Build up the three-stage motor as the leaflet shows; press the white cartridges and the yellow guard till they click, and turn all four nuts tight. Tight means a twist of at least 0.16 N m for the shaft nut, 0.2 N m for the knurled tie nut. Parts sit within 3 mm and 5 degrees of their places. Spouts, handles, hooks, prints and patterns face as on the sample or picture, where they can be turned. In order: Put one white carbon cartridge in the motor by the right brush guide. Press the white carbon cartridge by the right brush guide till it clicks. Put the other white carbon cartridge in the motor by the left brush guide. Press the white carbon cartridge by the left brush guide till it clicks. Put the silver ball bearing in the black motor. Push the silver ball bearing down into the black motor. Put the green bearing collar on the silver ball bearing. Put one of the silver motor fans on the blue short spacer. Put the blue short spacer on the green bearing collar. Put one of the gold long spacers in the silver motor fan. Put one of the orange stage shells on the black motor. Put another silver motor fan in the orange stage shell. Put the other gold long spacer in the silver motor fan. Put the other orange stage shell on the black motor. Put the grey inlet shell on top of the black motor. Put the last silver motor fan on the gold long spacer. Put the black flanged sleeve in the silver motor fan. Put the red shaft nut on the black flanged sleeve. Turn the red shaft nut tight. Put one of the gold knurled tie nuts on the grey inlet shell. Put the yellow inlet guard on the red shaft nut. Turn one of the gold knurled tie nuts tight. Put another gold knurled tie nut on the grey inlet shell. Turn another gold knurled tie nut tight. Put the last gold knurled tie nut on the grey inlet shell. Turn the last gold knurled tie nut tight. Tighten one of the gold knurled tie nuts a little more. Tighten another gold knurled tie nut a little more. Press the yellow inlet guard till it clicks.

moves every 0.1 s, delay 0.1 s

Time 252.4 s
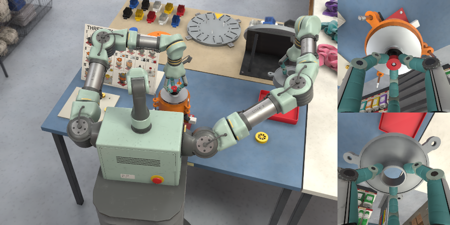C547 R627767549500600500591500458043t500470645i525514645m474514645e607727483 L503793556500600500594500465021t500518645i516491645m484491645e433728551

hold
hold
hold
L498498498500516499500
L498498498500529499500
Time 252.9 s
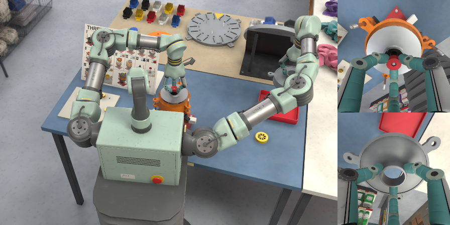C547 R627767550500600500591500458043t500470645i525514645m474514645e607727483 L503793556500600500587500451021t500518645i516491645m484491645e433728551

L498497498500529500500t500477487m532516476
hold
hold
hold
hold
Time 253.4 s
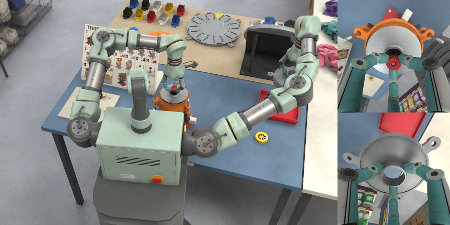C547 R627767549500600500591500458043t500470645i525514645m474514645e607727483 L503793556500600500570500429021t500518645i516491645m485490645e433727550

L498498499500516499500
L498498499500529499500
L498497499500529500500
Li468516477
hold
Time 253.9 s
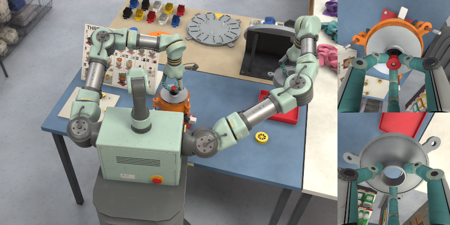C547 R627767549500600500591500458043t500470645i525514645m474514645e607727483 L503793556500600500553500415021t500518645i516491645m485491645e433727550

hold
hold
L498498499500516499500
L498498499500529499500
L498498499500529500500
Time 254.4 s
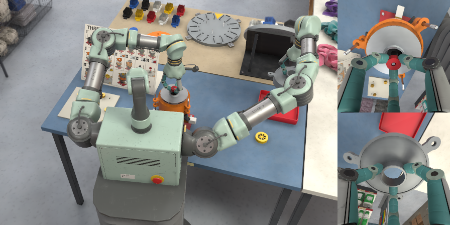C547 R627767549500600500591500458043t500470645i525514645m474514645e607727483 L503793556500600500542500409021t500518645i516491645m485491645e433727550

hold
hold
hold
hold
Rt499537479m543470462 L498497499500516500500
L498497499500529500500
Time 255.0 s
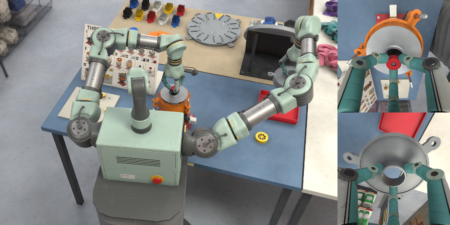C547 R627767549500600500591500458043t500470645i525514645m474514645e607727483 L503793556500600500522500402021t500518645i516491645m485491645e433726550

L498497499500529500500
Rt499537479m543470463
Li468516476m531518475
hold
hold
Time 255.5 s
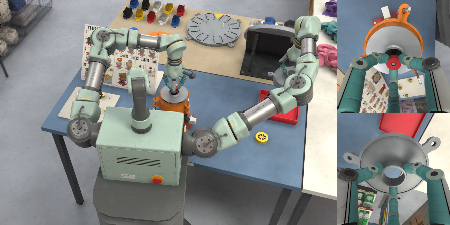C547 R627767549500600500591500458043t500470645i525514645m474514645e607727484 L503793556500600500494500400021t500518645i516491645m485491645e433726550

L498497498500515500500
L498497498500528500500
L498497498500529500500
hold
hold
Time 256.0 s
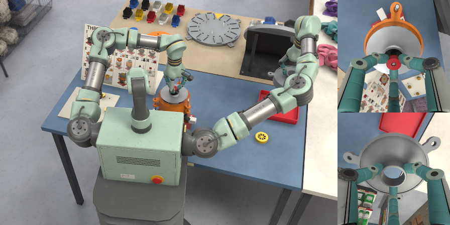C547 R627767550500600500591500458043t500470645i525514645m474514645e607727484 L503793556500600500473500404021t500518645i516490645m484491645e433725549

hold
hold
L498497499500516500500
L498497499500528500500
L498497499500529500500
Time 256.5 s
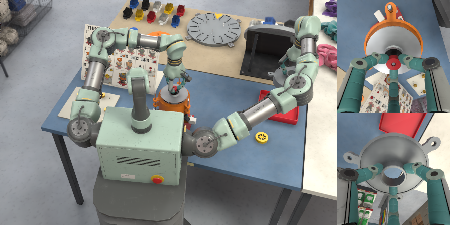C547 R627767549500600500591500458043t500470645i525514645m474514645e607727483 L503793556500600500464500407021t500518645i516490645m484491645e433725549

hold
hold
hold
hold
L498497499500514500500m532516475
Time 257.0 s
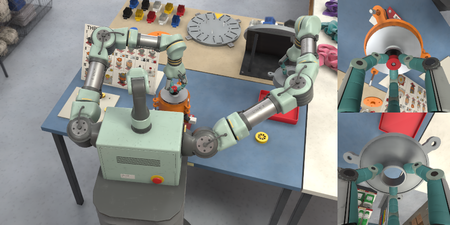C547 R627767549500600500591500458043t500470645i525514645m474514645e607727483 L503793556500600500442500419021t500518645i516490645m484491645e433725549

L498497499500525500500
L498497499500525500500
hold
hold
hold
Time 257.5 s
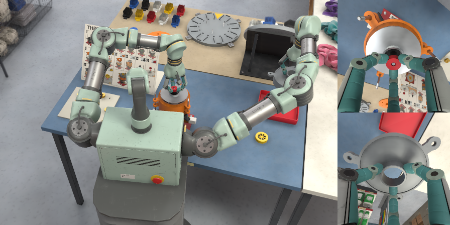C547 R627767549500600500591500458043t500470645i525514645m474514645e607727483 L503793556500600500425499434021t500518645i516490645m485491645e433725549

hold
L498497499501498499500t500483491i475513483m525513483
L498497499501493499500t500494498i491505496m510505496
L498497499501473500500t500501500i501500500m499500500
L498498498500451500500t500502500i501499500m498499500e503507503
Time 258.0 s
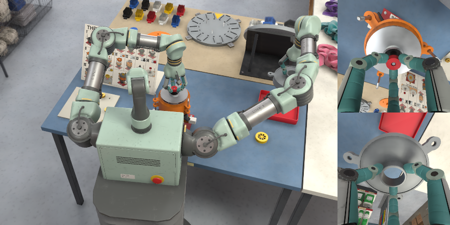C547 R627767549500600500591500458043t500470645i525514645m474514645e607727483 L503793556500600500427500432022t500519645i517491645m484490645e433725549

L499498498500433500500t500503500i501498500m497499500
L499499499500425500500t500503500i501498500m497499500
L499499499500423500500i500498499
L499499499500423500500t500500499
L499499498500423499500t500502500i502499500m498499500
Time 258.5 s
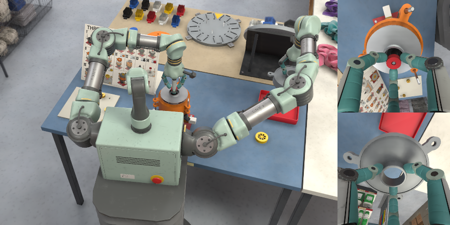C547 R627767550500600500591500458043t500470645i525514645m474514645e607727484 L503793556500600500510500400029t500523645i519488645m481488646e433726550

L499499498500423499500t500503501i503499501m497499501
L498499499500422500500i503499502m497499501
L498499499500422500500t500503501i503499501
L498499499500422500500t500502501
L499499499501427500500m499499500
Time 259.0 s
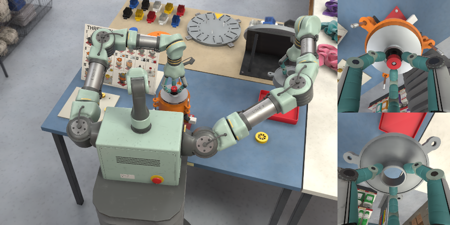C547 R627767549500600500591500458043t500470645i525514645m474514645e607727483 L503793556500600500596500472036t500526646i523487647m478487646e433728551

L499499499501447500500
L499498499501470500500
hold
hold
hold
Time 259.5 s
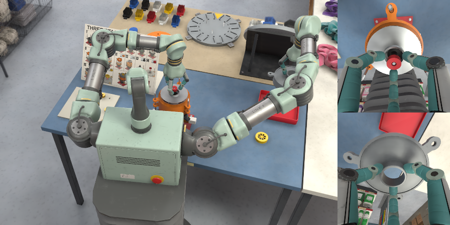C547 R627767549500600500591500458043t500470645i525514645m474514645e607727483 L503793556500600500598500518038t500527647i523487646m477486646e433729551

hold
L498499499500501500500t500492500i493504500m507504500
L498499499500502500500t500497499i496502499m503502499
L499499499500503500500t500488495i485509493m515509493
L499499498500504500500t500495500i496502500m504503500
L499499498500506500500t500501501i502499501m498499501
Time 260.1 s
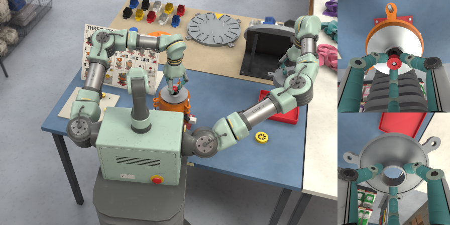C547 R627767549500600500591500458043t500470645i525514645m474514645e607727483 L503793556500600500599500517024t500521645i517490645m483490645e433729551

L499498498500509500500t500491496i489507494m512507494
L499499499500512500500t500480489i475515483m525515483
L499499499500514500500t500474484i468519475m532518475
L498498499500516499500i469518476m530517477
L498498499500517500500t500476486i470518477
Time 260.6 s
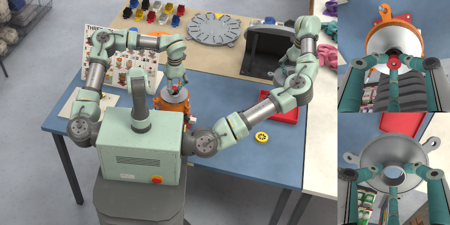C547 R627767550500600500591500458043t500470645i525514645m474514645e607727483 L503793556500600500600500502021t500519645i515491645m484491644e433729551

L498498499500513500500
hold
hold
hold
hold
L499498499500515500500
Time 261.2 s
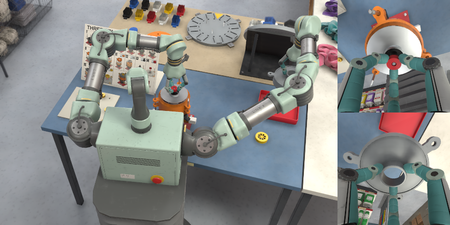C547 R627767549500600500591500458043t500470645i525514645m474514645e608727483 L503793556500600500599500489021t500519645i515491645m484491644e433728551

L499498499500528500500
L499498498500529500500
hold
hold
hold
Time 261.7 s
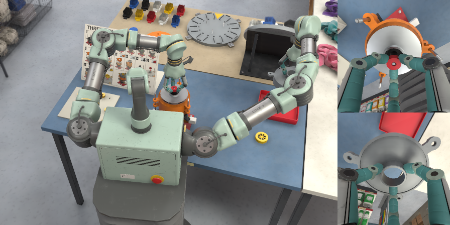C547 R627767549500600500591500458043t500470645i525514645m474514645e607727483 L503793556500600500593500463021t500519645i515491645m484491644e433728551

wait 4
L499497498
Li471519477m530516477
hold
hold
L499497498500516499500
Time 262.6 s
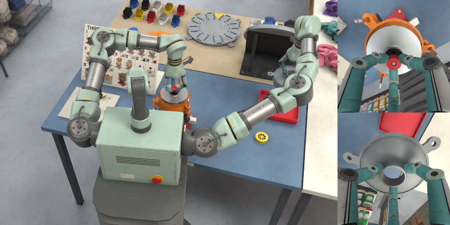C547 R627767550500600500591500458043t500470645i525514645m474514645e607727483 L503793556500600500593500462021t500519645i516491645m485490644e433728550

L499497498500529499500
L499497498500529500500
L499497498500518500500
hold
hold
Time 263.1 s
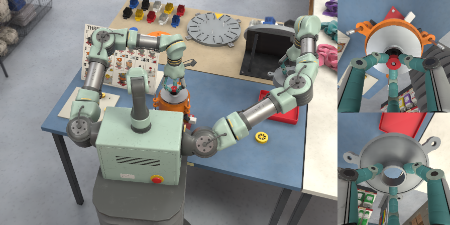C547 R627767550500600500591500458043t500470645i525514645m474514645e608727483 L503793556500600500579500439021t500518645i516491645m485490644e433727550

L499497498500501500500
Li469517477m529517478
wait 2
L499497498500516500500
L499497498500529500500
L499497498500529500500
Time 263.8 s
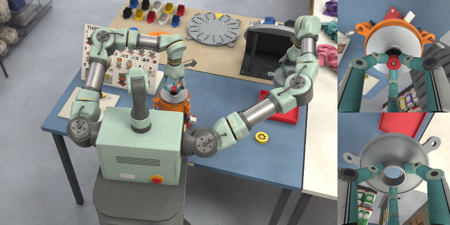C547 R627767550500600500591500458043t500470645i525514645m474514645e608727483 L503793556500600500577500436021t500518645i516491645m485490644e433727550

hold
hold
hold
hold
L499497498500516500500
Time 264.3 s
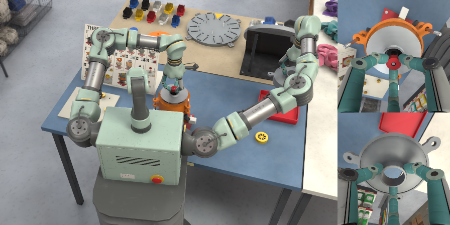C547 R627767550500600500591500458043t500470645i525514645m474514645e608727483 L503793556500600500559500419021t500518645i516491645m485490644e433726550

L499497498500529500500
L499497498500529500500
hold
hold
hold
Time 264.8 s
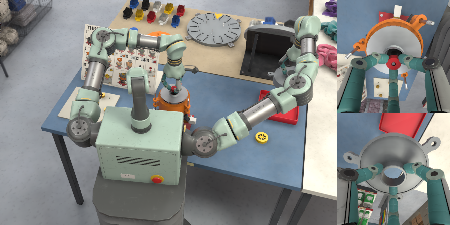C547 R627767550500600500591500458043t500470645i525514645m474514645e608727483 L503793556500600500535500406021t500518645i516491645m485490644e433726550

L499497498500501500500
hold
hold
hold
L499497498500516500500
L499497498500529500500
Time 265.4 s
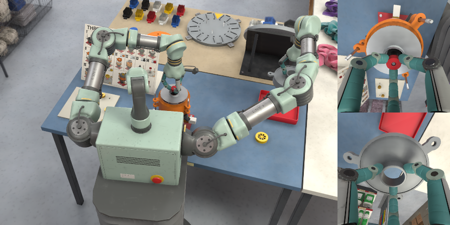C547 R627767550500600500591500458043t500470645i525514645m474514645e608727483 L503793556500600500531500405021t500518645i516491645m485490644e433726550

L499497498500529500500
hold
hold
hold
hold
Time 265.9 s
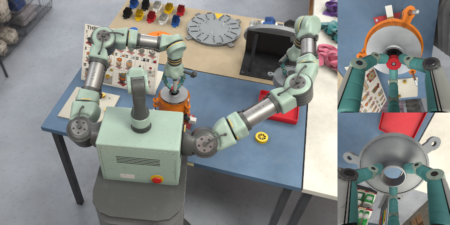C547 R627767550500600500591500458043t500470645i525514645m474514645e608727483 L503793556500600500507500400021t500518645i516491645m485490644e433725550

L499497498500516500500
L499497498500529500500
L499497498500529500500
hold
L499497498500507500500
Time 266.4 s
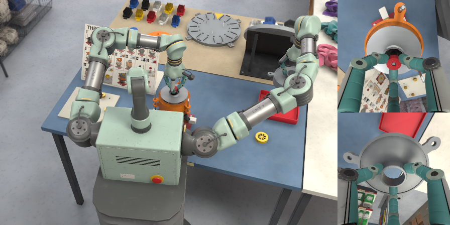C547 R627767550500600500591500458043t500470645i525514645m474514645e608727483 L503793556500600500482500402021t500518645i516491645m484490644e433725549

hold
hold
hold
L499497498500516500500
L499497498500529500500
L499497498500529500500
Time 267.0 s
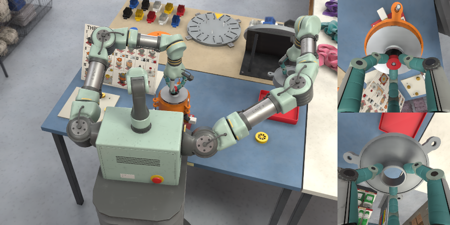C547 R627767550500600500591500458043t500470645i525514645m474514645e608727483 L503793556500600500477500403021t500518645i516491645m484490644e433725549

L499497498500518500500
hold
hold
hold
L499497498500516500500
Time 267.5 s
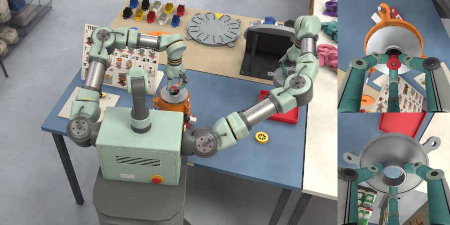C547 R627767550500600500591500458043t500470645i525514645m474514645e608727483 L503793556500600500453500412021t500518645i516491645m484490644e434725549

L499497498500529500500
L498497498500529500500
hold
L498497498500507500500t500477487i470519476
hold
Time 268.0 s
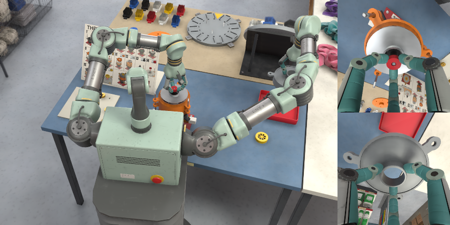C547 R627767550500600500591500458043t500470645i525514645m474514645e608727483 L503793556500600500431500428021t500518645i516491645m484490644e433724549

hold
hold
L499497498500498500500t500488494i483510490m516509491
L499497498500493500500t500501500i499500500m501500500
L499497498500473500500t500501500i501499500m499499500e502505502
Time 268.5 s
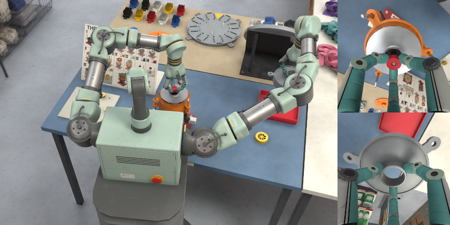C547 R627767550500600500591500458043t500470645i525514645m474514645e608727483 L503793556500600500431500428022t500519645i516491645m484490645e433724549

L498497498500452500500t500502500i502499500m498499500
L498498498500435500500t500503500i502499500m498500499
L498499499500428500500
L498499499500426500500t500501500i501499500
L499499499501426500500
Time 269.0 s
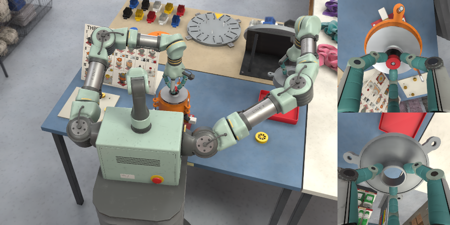C547 R627767549500600500591500458043t500470645i525514645m474514645e608727483 L503793556500600500495500400029t500523645i519489645m481488645e433725550

L499499499501425500500
L499499499501425500500
L498499499500425499500t500502500i502499500m498499501e501510504
L498499499500425499500t500503501i503498501m497499502
L498499499500425499500
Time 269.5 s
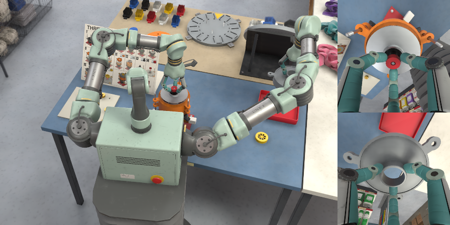C547 R627767549500600500591500458043t500470645i525514645m474514645e608727483 L503793556500600500583500445031t500523645i520489645m480488645e433727550

L498499499500429500500t500502501m498499501
L499499499500449500500t500502501i501499501
L499498499500471500500m498499500
Li501499500
hold
